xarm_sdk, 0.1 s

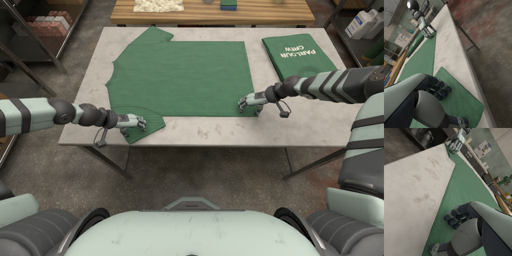R 527 -242 13, 0 1 -100, 26 97 1, 48, tips 13 9 105, 18 69 105, 4 69 105, -10 70 102. L 430 228 13, 0 0 -100, -42 91 0, 52, tips 13 -7 104, 17 -72 106, 3 -72 105, -10 -72 102. Base. Head 0 62. Camera 117 1 641, 47 0 -88, 0 -100 0
right.set_servo_cartesian([527.5, -242.4, 13.3, 179.6, -0.2, 164.8])
right.set_gripper_position(505)
right.move_thumb(12.6, 8.5, 104.6)
right.move_index(17.7, 69.0, 105.5)
right.move_middle(3.5, 69.1, 105.1)
right.move_ring(-10.4, 69.8, 102.3)
left.set_servo_cartesian([430.4, 227.9, 13.4, 179.9, 0.2, -155.2])
left.set_gripper_position(550)
left.move_thumb(12.7, -6.9, 104.4)
left.move_index(17.5, -71.8, 105.5)
left.move_middle(3.4, -71.5, 104.9)
left.move_ring(-10.4, -72.4, 102.1)
base.move(0.0, 0.0, 0.0)
head.move(-0.1, 62.0)

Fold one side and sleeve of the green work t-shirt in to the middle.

right.set_servo_cartesian([527.6, -241.1, 9.6, 179.3, -0.5, 164.8])
right.set_gripper_position(407)
right.move_thumb(12.8, 13.2, 104.6)
right.move_index(17.7, 64.3, 105.5)
right.move_middle(3.5, 64.4, 104.9)
right.move_ring(-10.4, 65.4, 102.3)
left.set_servo_cartesian([431.5, 225.9, 11.6, 180.4, -0.1, -155.2])
left.set_gripper_position(455)
left.move_thumb(12.7, -11.5, 104.4)
left.move_index(17.5, -68.2, 105.5)
left.move_middle(3.4, -67.0, 104.9)
left.move_ring(-10.4, -68.0, 102.1)
head.move(-0.1, 61.9)
